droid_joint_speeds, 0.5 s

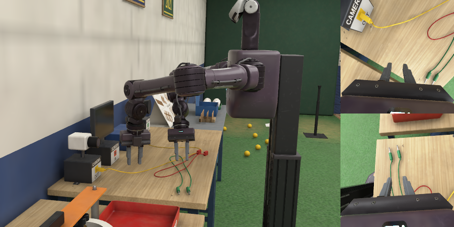R joints 78 18 -98 111 -56 -11 89, 320 109 101, -7 44 -90, 100 0 -8, 30. L joints 91 49 -101 97 -74 0 71, 500 218 113, 4 -9 -100, -92 -38 -1, 31. Torso joints 754. Base. Camera 253 1592 558, 8 -98 -18, -100 -8 2

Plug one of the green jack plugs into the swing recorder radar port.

[-0.14, -0.39, -0.12, -0.28, 0.20, -0.19, -0.25, 0.73, 0.53, 0.57, -0.53, 0.73, -0.06, -0.01, -0.32, 0.72, -0.001, 0.000, 0.000, 0.000]
